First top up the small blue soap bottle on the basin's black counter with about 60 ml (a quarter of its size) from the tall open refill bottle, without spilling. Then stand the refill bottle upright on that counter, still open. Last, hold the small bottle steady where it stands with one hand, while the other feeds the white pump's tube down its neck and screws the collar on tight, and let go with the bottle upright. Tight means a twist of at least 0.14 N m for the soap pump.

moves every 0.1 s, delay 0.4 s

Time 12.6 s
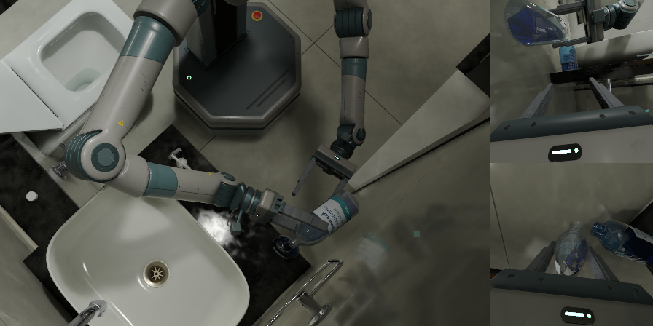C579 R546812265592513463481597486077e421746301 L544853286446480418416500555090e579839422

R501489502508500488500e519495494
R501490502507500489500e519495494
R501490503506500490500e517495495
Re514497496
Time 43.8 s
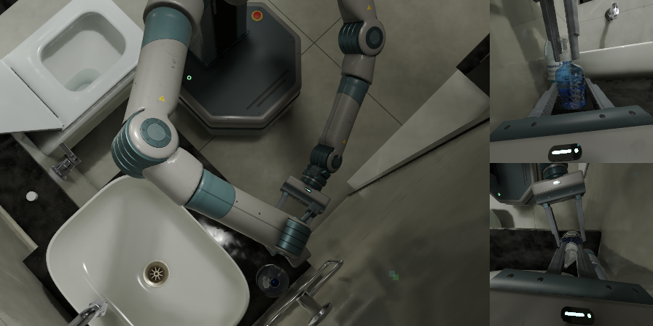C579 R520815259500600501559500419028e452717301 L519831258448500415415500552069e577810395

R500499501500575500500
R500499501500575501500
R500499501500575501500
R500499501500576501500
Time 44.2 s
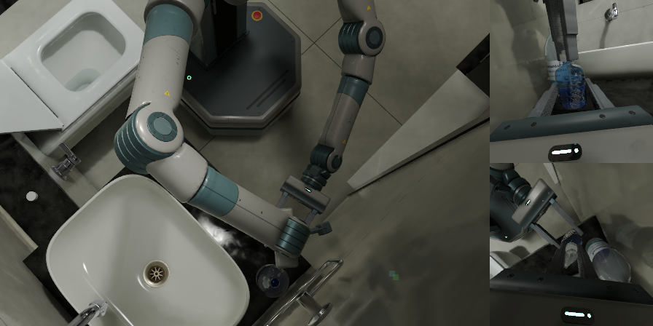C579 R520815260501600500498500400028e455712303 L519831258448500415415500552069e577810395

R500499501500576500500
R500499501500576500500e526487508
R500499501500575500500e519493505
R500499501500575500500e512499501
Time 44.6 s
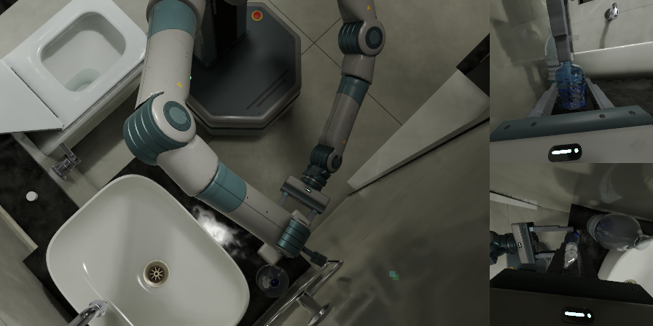C579 R520815260501600500425500434028e461706306 L519831258448500415415500552069e577810395

R500499501500575500500e506502499
R500499501500575500500e504504498
R500499501500575500500e503505497
R500499501500576500500e502505497
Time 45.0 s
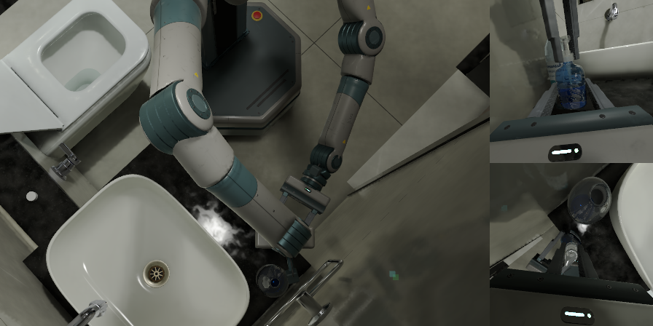C579 R520816260500600500401500512028e468700309 L519831258448500415415500552069e577810395

R500499501500572500500e502505497
R500499502500566500500e502504497
R500499502500552500500
R500499502500532500500e502504498
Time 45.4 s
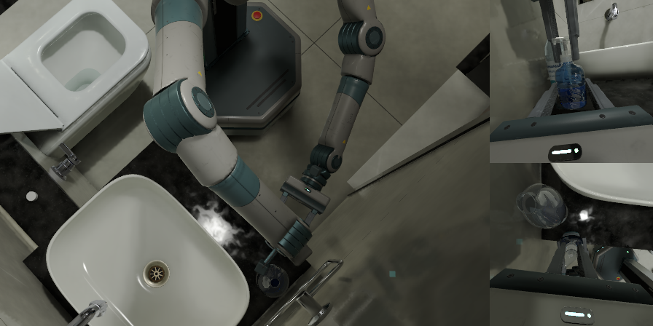C579 R520816259500600500441500581028e469700310 L519831258448500415415500552069e577810395

hold
hold
hold
hold
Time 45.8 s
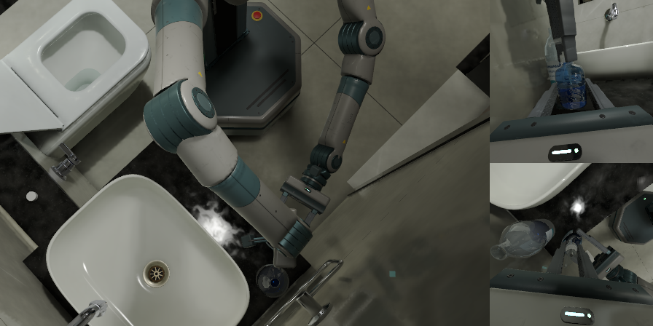C579 R520816259500600500505500600028e470700310 L519831258448500415415500552069e577810395

R500499502500501500514
hold
hold
hold
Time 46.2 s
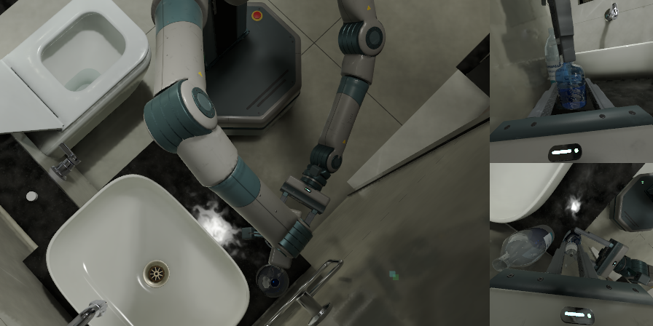C579 R520816259500600500524500597028e469700310 L519831258448500415415500552069e577810395

R500496501
R500488501e494502498
R500477501e486501499
R499466502e478500499
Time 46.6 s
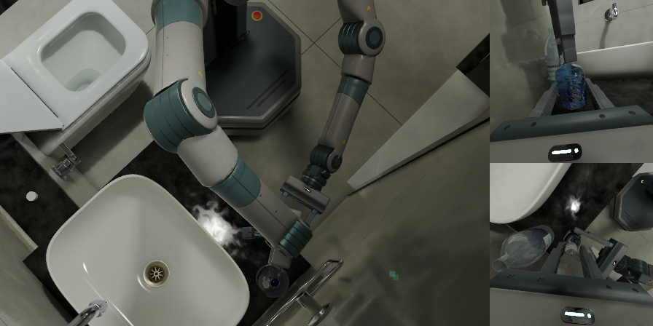C579 R520816260500600500525500597042e469700310 L519831258448500415415500552069e577810395

R499462502500496500500e476502498
R499469501500476500500e472512492
R500480501500453500500e474520488
R499491501500436500500e478524487
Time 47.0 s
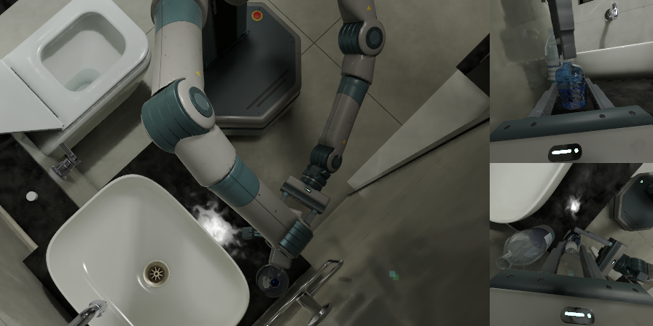C579 R520813259500600500525500597042e468699310 L519831258448500415415500552069e577810395

R500496501500427500500e483524488
R500498501500425500500e486523489
R500498501500424500500
R500499501500423500500
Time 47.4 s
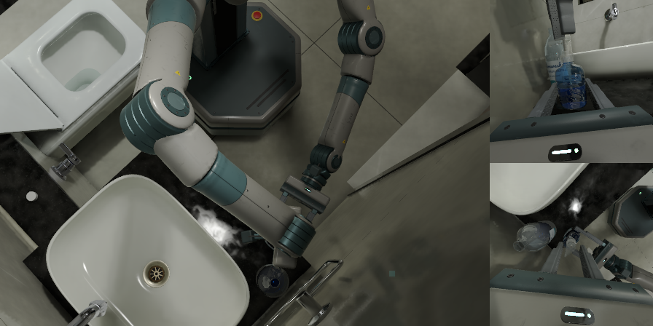C579 R520803260500600500505500600042e458701308 L519831258448500415415500552069e577810395

R500499501500424500500
R500499502500426500500
R500499502500429500500
R500499502500429499500
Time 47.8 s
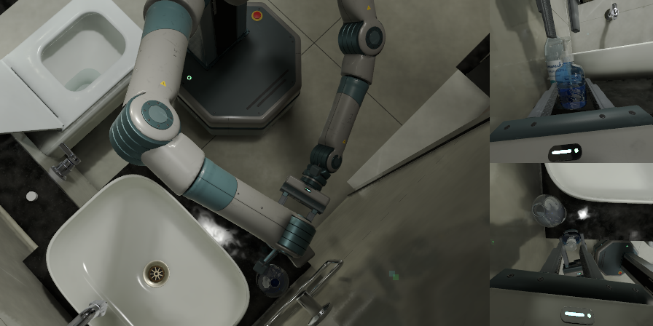C579 R520803259500600500431500572042e453707305 L519831258448500415415500552069e577810395

R500499502500427499500
R500499502500425499500e496517493
R500498501500424500500
R500499501500424500500
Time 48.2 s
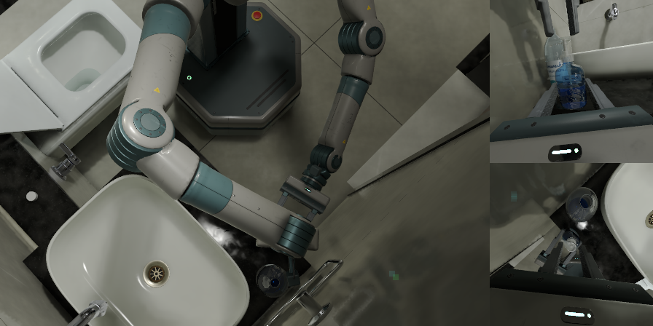C579 R520803259500600500400500498042e450712303 L519831258448500415415500552069e577810395

R500499501500424500500e497516494
R500499502500423500500
R499499502500423500500
R500498502500423500500e498513496
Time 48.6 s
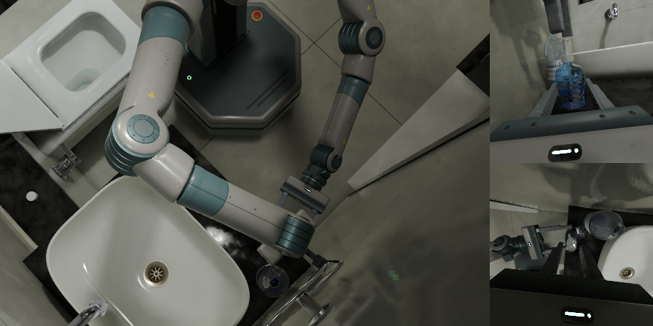C579 R520803260500600500433500426042e448716302 L519831258448500415415500552069e577810395

R500499502500423500500
R500499501500423500500
R500499501500423500500e500512496
R500498501500423500500
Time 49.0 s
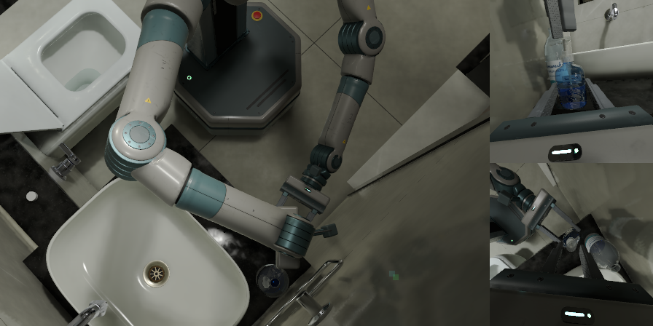C579 R520803259500600500510500401042e446720300 L519831258448500415415500552069e577810395

R500498502500423500500
R500499502500423500500e500511497
R500499502500424500500
R499507501500440500500
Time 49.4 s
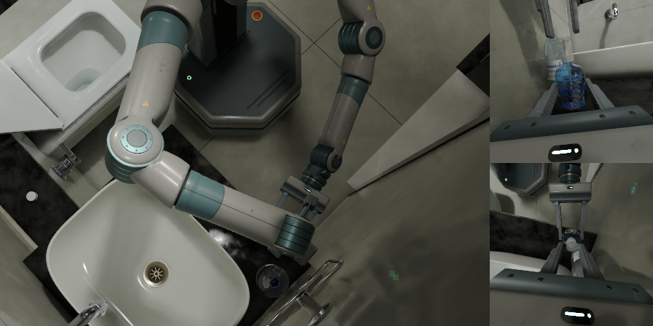C579 R520803259500600500582500442042e445723299 L519831258448500415415500552069e577810395

R500518502500463500500e504505498
R500528502e507502498
R500531502e510498499
R500526501e510497499
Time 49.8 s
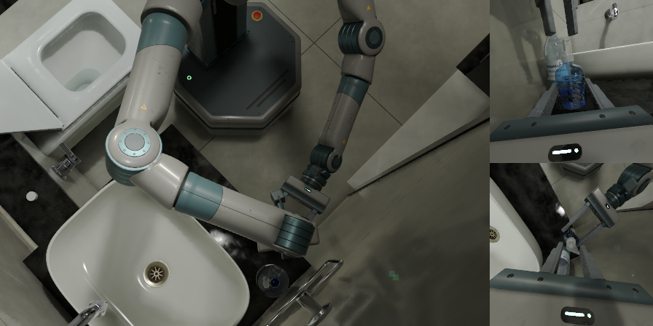C579 R520803260500600500597500523042e444726299 L519831258448500415415500552069e577810395

R499520501e509498499
R499512501e507499499
hold
hold
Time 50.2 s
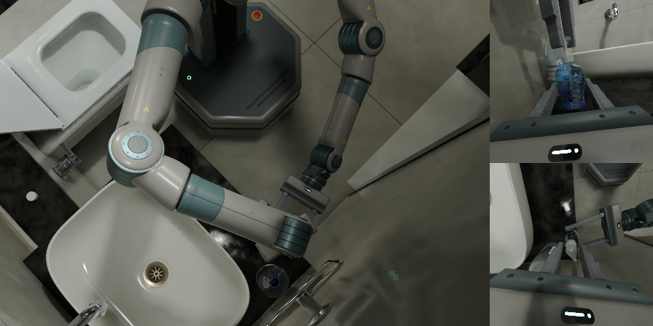C579 R520810260500600500585500553042e445727298 L519831258448500415415500552069e577810395

hold
hold
R500499502500500500460
R500499502500500500460
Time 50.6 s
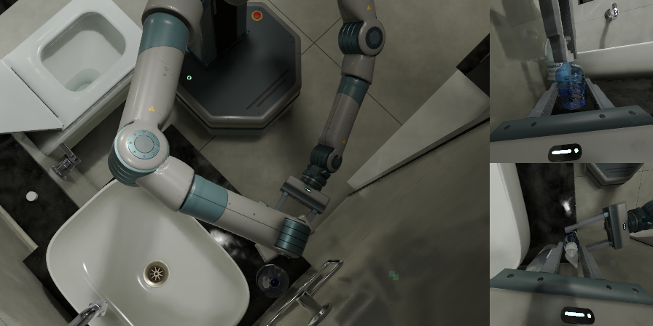C579 R520816259500600500585500553042e447726298 L519831258448500415415500552069e577810395

R500499502500500500460
R500499502500500500490
R500499502500500500490
R500499502500500500490
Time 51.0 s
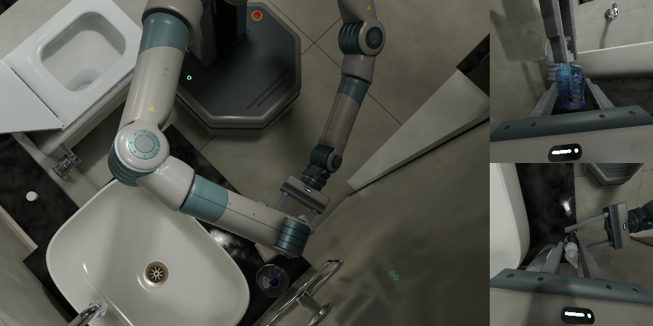C579 R520816259500600500585500553042e447726298 L519831258448500415415500552069e577810395

R500499502500507500500e506496500
R500499502500527500500e510487503
R500499501500549500500
R500499501500565500500
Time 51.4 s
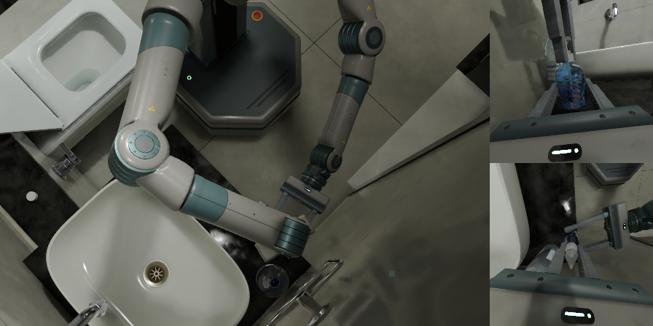C579 R520816260500600500585500553028e447726298 L519831258448500415415500552069e577810395

R500499501500572500500
R500499501500574500500
R500499502500575500500e511489503
R500499502500573500500
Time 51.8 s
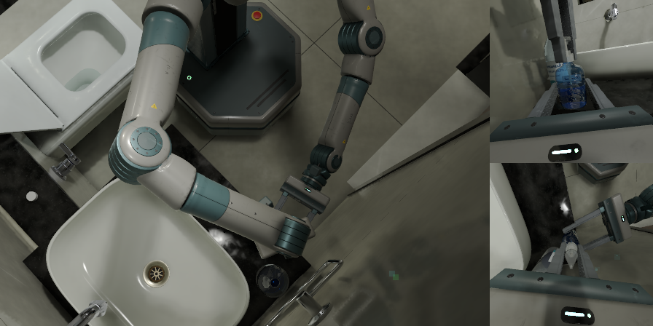C579 R520816260500600500595500532028e448723299 L519831258447499415415500553069e577810395

R500499502500571500500e509492502
R500499502500571500500
R500499501500573500500e512491502
R500499501500575500500
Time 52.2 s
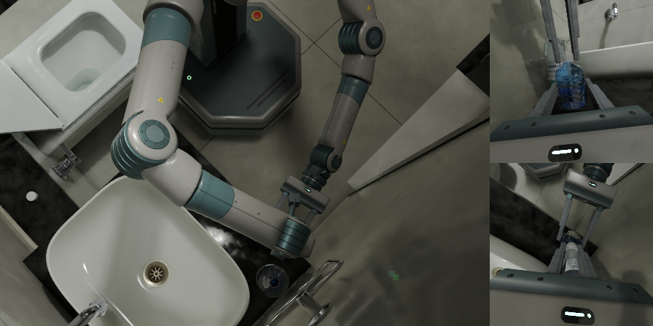C579 R520816259500600500589500454028e451718301 L519831258447500415415500553069e577810395

R501499501500575500500
R501499501500575500500
R501499501500575500500
R500499501500575500500
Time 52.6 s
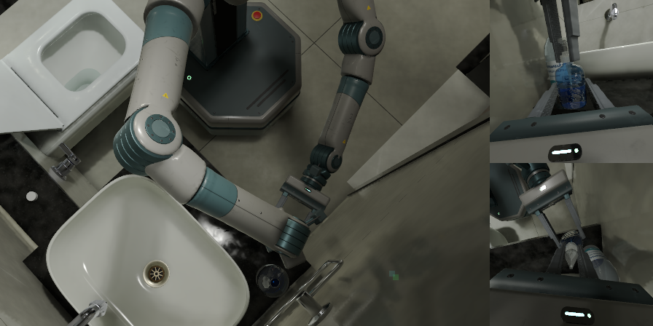C579 R520816260500600500540500408028e454714302 L519831258447500415415500553069e577810395

R500499501500576500500
R500499501500576500500e524486508
R500499501500576500500
R500499501500575500500e523491507
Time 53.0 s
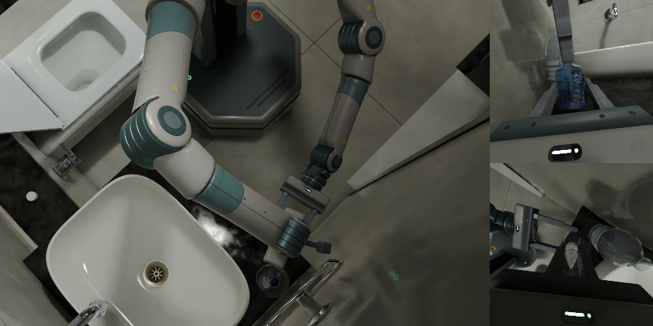C579 R520816260500600500459500409028e459708304 L519831258447500415415500553069e577810395

R500499501500575500500e517495504
R500499501500575500500e510500501
R500499501500575500500e505503499
R500499501500575500500e503504498
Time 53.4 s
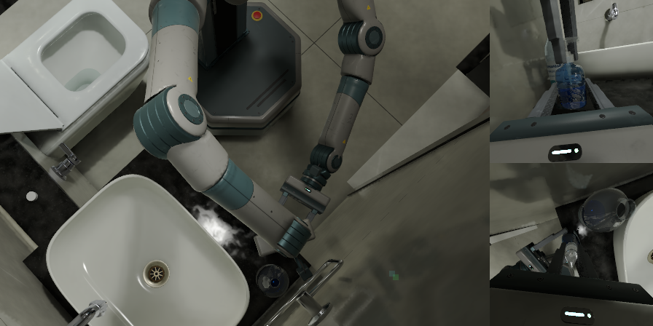C579 R520816260500600500405500469028e466702308 L519831258448500415415500552069e577810395

R500499501500573500500e502504497
R500499501500563500500e498506496
R500499501500551500500e495508494
R500499501500542500500e492511493
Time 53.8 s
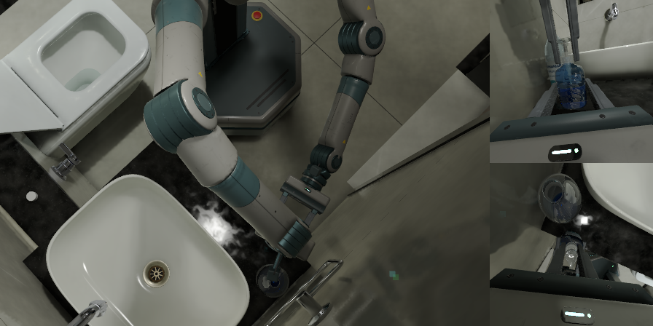C579 R520816260500600500418500558028e469700309 L519831258448500415415500552069e577810395

R500499501500536500500e490511493
R500499502500530500500e489512493
R500499502500523500500e491511493
R500499502500515500500
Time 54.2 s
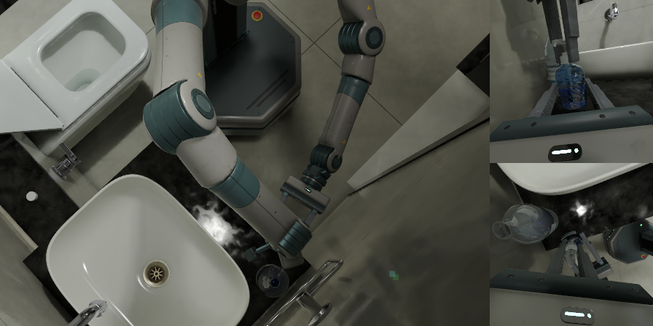C579 R520816259500600500477500597028e469700309 L519831258447500415415500553069e577810395

hold
hold
hold
hold
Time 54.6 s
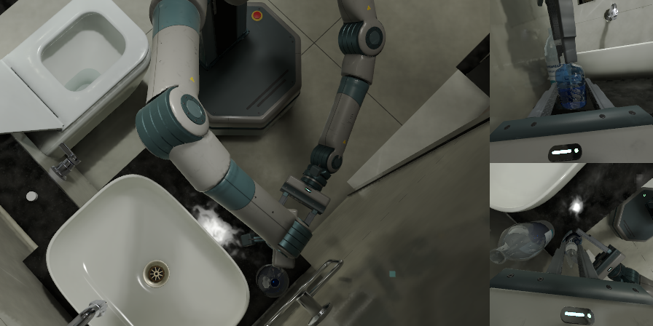C579 R520816259500600500509500600028e465703307 L519831258447500415415500553069e577810395

hold
hold
hold
hold
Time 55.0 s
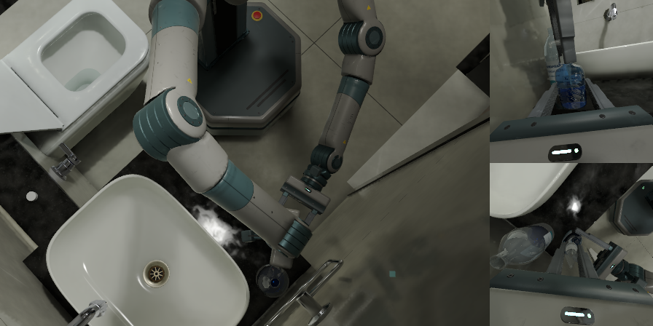C579 R520816260500600500518500598028e464703307 L519831258447500415415500553069e577810395

hold
R500499502500501500514 L500498501500499500523
hold
hold
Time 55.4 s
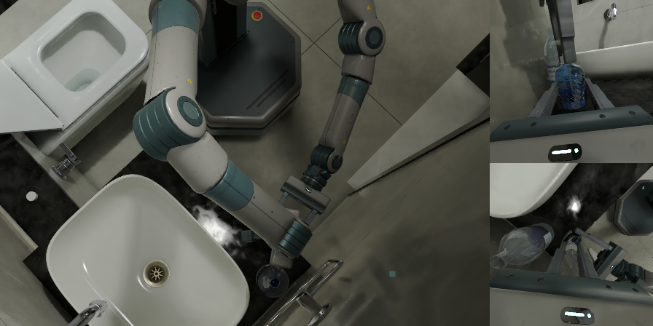C579 R520816260500600500518500598028e464703307 L519831258447500415415500553068e577810395

R500498502 L500498502
hold
hold
R500491502 L503498507
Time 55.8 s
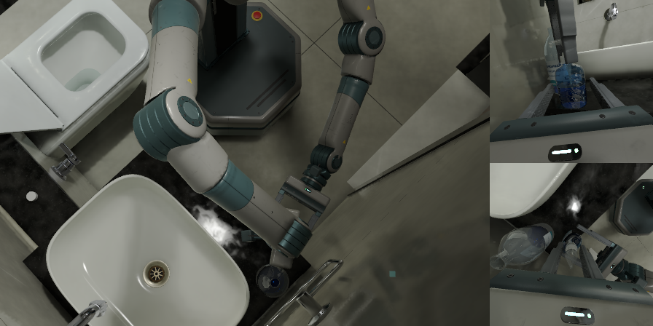C579 R520816260500600500518500598042e464703307 L519831258447500415415500553091e577810395

R500479501 L508498515
R500462501e491491506 L516498526
R500448502e483491506 L523498537
R500440502e482489508 L526498543
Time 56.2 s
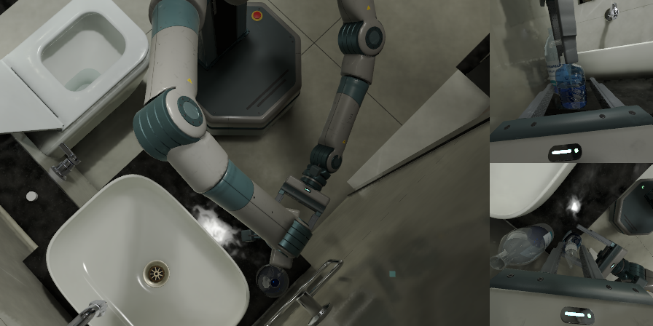C579 R520816260500600500518500598042e464703307 L519831258448500415415500552091e577810395

R499439502e487487509 L527499545
R499444501e494486510 L524499542
R500451502e496490507 L522499538
R500463502e497495504 L517499529
